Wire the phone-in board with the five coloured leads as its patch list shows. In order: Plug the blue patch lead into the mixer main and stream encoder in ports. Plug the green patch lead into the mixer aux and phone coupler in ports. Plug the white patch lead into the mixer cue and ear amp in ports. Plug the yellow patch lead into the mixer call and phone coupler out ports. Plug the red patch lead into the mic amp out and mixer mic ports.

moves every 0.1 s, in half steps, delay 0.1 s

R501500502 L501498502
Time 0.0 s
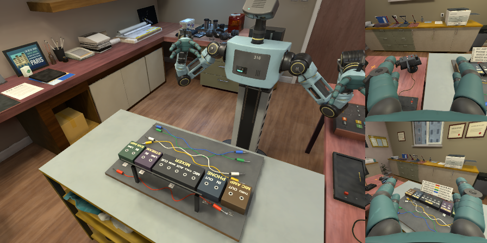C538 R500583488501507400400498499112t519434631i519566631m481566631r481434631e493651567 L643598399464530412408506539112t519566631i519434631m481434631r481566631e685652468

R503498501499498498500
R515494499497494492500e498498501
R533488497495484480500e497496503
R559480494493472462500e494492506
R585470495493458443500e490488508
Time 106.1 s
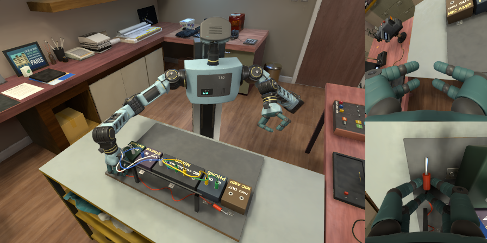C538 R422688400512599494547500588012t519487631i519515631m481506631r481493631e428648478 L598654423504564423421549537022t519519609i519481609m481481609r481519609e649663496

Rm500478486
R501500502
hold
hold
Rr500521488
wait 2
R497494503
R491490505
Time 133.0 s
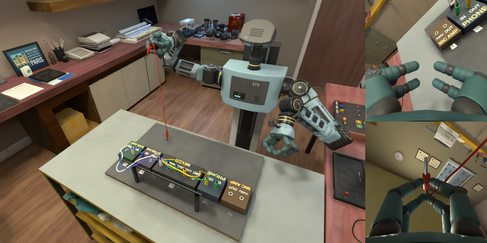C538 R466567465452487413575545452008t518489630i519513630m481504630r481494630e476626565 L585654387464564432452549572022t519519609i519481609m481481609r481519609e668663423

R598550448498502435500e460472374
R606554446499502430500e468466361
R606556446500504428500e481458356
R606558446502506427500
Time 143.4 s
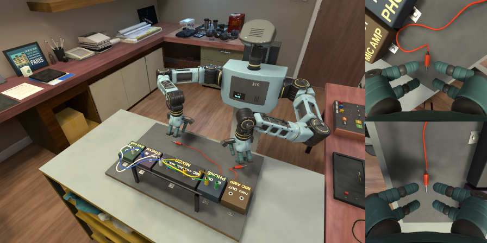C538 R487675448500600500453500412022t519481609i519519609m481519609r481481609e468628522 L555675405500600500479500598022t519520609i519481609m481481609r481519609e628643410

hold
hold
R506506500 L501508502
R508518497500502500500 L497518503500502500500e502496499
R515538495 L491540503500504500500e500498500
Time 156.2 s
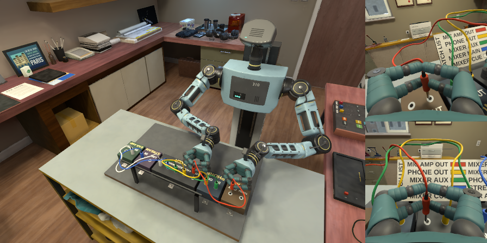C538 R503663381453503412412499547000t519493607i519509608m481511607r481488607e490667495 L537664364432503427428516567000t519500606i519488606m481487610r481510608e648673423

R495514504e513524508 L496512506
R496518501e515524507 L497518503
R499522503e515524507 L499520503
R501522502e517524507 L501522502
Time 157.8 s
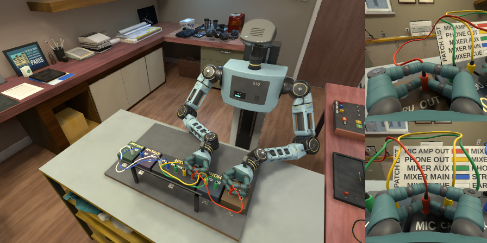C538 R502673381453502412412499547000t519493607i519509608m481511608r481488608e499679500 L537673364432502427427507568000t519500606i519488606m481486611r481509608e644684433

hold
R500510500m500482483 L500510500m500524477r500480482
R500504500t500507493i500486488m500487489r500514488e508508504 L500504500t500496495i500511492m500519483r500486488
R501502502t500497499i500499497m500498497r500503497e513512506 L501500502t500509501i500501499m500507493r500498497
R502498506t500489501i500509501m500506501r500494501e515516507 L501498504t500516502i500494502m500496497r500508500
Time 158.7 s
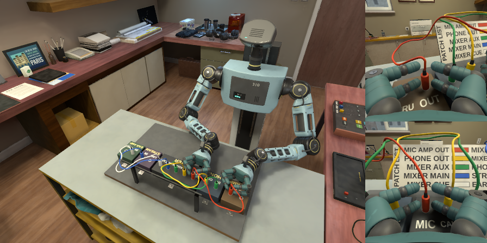C538 R503673382453503412412499547021t519481609i519518609m481518608r481482609e501683502 L538673364432503427427506568018t519517609i519482609m481482609r481518609e646684433

R520486538500500500500t500501500e525528527 L528486532502500499500
R526482555504500499500e521530535 L541482543504500499500
R528472579513498495500e503522545 L559472558512500492500
R526464599525494491500e481508547 L574462571520500484500
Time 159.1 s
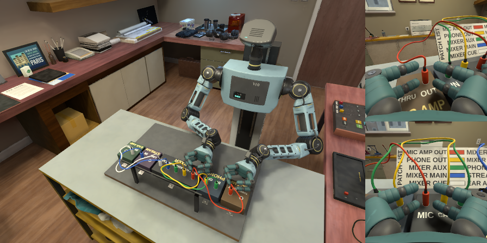C538 R505671387454504411411499546023t519481609i519519609m481520609r481480609e504687506 L542671368432503427427506568022t519519609i519481609m481481609r481520609e650684434

R525458612538490487500e466494542 L586456580531500474500
R523454619546488481500e459486529 L589454585537500468500
R522454622552486479500e464480511 L589454585542500462500
R521456620553486481500e469478496 L589456583542502462500
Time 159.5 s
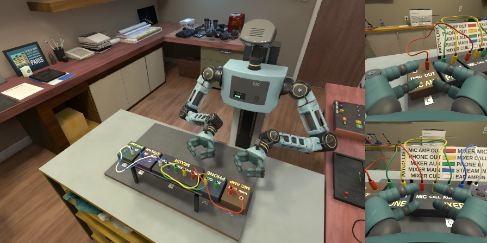C538 R509666401457517412410498544022t519481609i519519609m481520609r481480609e500687513 L553666378433517428427504568022t519519609i519481609m481481609r481519609e663677431

R519460608547486483500e471474485 L580462576538502463500
R517466591541488485500e473472478 L568468565534502469500
R511474568532492489500 L551476548526502476500
R508484548523494492500 L535482532517500483500
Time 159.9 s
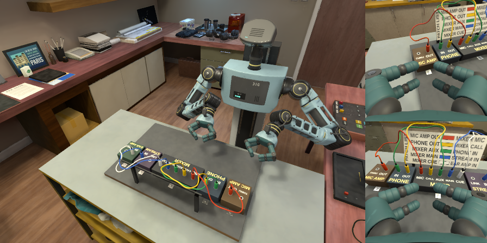C538 R513660421468547418406497535022t519481609i519519609m481520609r481480609e495684513 L567659392439546436428503570022t519519609i519481609m481481609r481519609e670666426

R504490528 L519490519
hold
hold
L501498504
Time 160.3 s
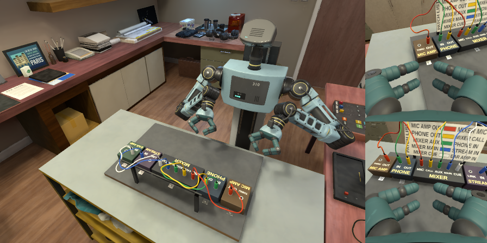C538 R514658427472555422405497532022t519481609i519519609m481520609r481480609e494682510 L572658396443555439429503570022t519519609i519481609m481481609r481519609e670663424

R501500502
hold
hold
hold
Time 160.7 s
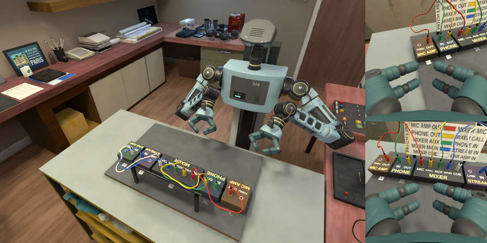C538 R514658427472556422405497532022t519481609i519519609m481520609r481480609e494682510 L572658396443555439429503570022t519519609i519481609m481481609r481519609e670663424

hold
hold
hold
hold
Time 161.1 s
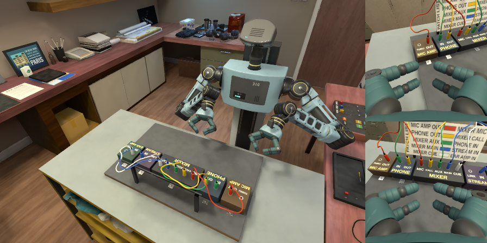C538 R514658427472556422405497532022t519481609i519519609m481520609r481480609e494682510 L572658396443555439429503570022t519519609i519481609m481481609r481519609e670663424

done
